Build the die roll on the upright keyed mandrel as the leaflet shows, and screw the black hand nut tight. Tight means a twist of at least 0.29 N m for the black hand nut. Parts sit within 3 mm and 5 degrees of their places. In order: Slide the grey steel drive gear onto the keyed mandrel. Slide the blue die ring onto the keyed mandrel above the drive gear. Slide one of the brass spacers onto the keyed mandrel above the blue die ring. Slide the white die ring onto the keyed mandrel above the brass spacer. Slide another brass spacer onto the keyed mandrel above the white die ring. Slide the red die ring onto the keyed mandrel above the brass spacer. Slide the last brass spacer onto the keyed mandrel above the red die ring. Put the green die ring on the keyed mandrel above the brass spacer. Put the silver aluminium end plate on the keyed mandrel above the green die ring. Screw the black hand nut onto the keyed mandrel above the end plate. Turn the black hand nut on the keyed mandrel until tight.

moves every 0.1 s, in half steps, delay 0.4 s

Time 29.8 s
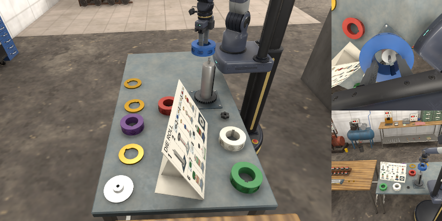C541 R542625510502600498552500585045e591524566

R500496500
hold
hold
hold
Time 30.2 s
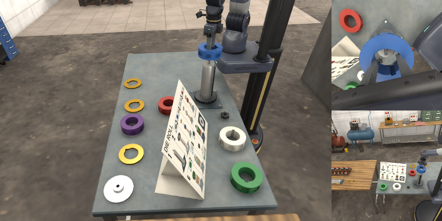C541 R548627507499600500547500588045e592524566

R500498503
R499508502
R497520500
R497530500
R499534502
R500534503
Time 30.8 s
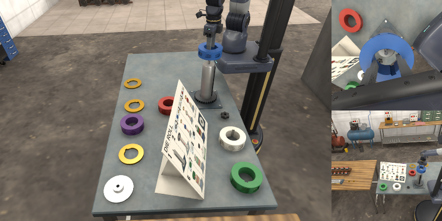C541 R548628507499600500547501588045e591524565

R500532503
R500524503
R502514501
R500508500
